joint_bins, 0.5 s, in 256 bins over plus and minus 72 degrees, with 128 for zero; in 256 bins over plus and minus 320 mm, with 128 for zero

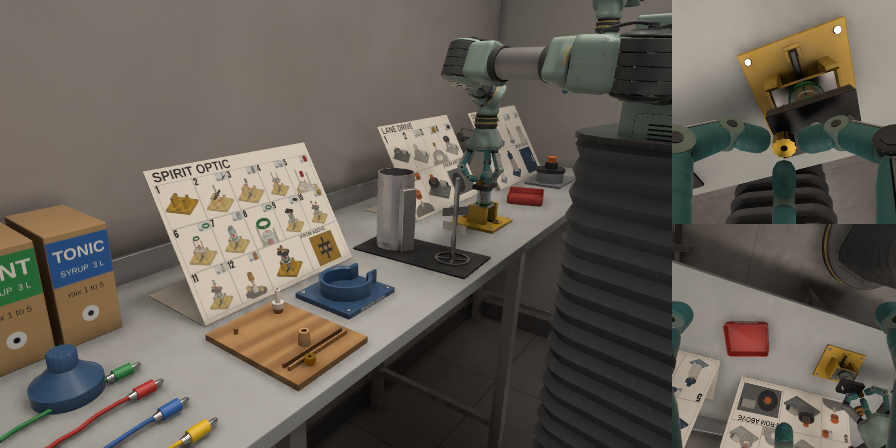R joints -18 128 21 111 -84 91 93, 394 -383 371, 0 0 -100, 0 100 0, 142, tips 0 -82 147, 71 41 147, -71 41 147. L joints 92 0 -109 72 -107 87 -21, 522 -60 129, -1 0 -100, 39 -92 0, 24, tips 0 20 132, 17 -10 132, -17 -10 132. Torso joints 479. Base. Camera -298 1084 458, 75 -58 -32, -61 -79 -1

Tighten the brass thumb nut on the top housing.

128 128 128 128 128 129 127 255 128 128 128 128 128 128 128 128 128 123 130 138 129 115 138 233 42 128 128 128 128 128 128 128 128 128 127 128 128 128
